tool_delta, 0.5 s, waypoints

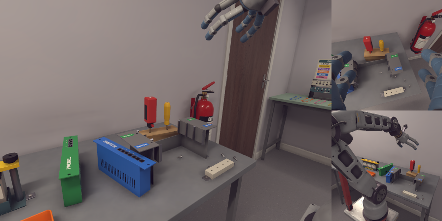R 166 -82 544, -35 60 72, 89 -2 45, 111, tips 18 -63 147, 18 63 147, -18 63 147, -18 -63 147. Base. Camera 377, 1 27 96, 100 -3 0

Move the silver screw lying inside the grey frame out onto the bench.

R467485559505486477469t500513500i500479498m500479498r500521498 B500500500
